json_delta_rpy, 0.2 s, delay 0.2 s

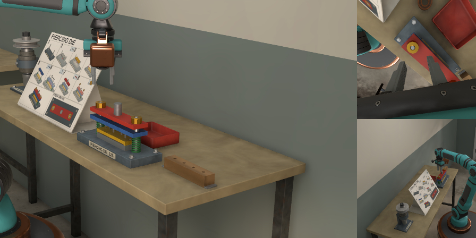R 317 -264 198, -1 -1 -100, 76 -65 0, 41. Base. Camera -795 -1626 590, 70 66 -28, 69 -72 3

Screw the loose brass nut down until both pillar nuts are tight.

{"arm": {"position": {"x": 0.4, "y": 0.2, "z": -22.7}, "rotation": {"roll": 0.0, "pitch": 0.0, "yaw": 3.2}}}
